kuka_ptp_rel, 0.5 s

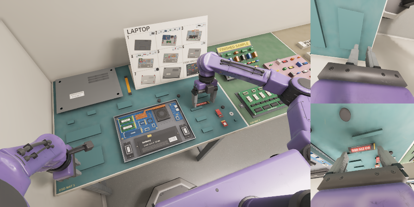R joints 79 47 95 92 -38 -126 -87, 468 -215 28, -36 2 -93, -4 -100 0, 88. L joints 170 13 -27 135 -4 -35 81, 329 390 73, 0 0 -100, -100 0 0, 25. Torso joints 721. Base. Camera 123 174 712, 50 -19 -84, -33 -95 2

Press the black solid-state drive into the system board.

R: PTP_REL {A1 -0.94, A2 -0.33, A3 0.04, A4 -0.54, A5 -1.28, A6 0.89, A7 -0.88}
L: PTP_REL {A1 -0.15, A2 0.06, A3 0.05, A4 -0.13, A5 0.01, A6 -0.01, A7 0.02}
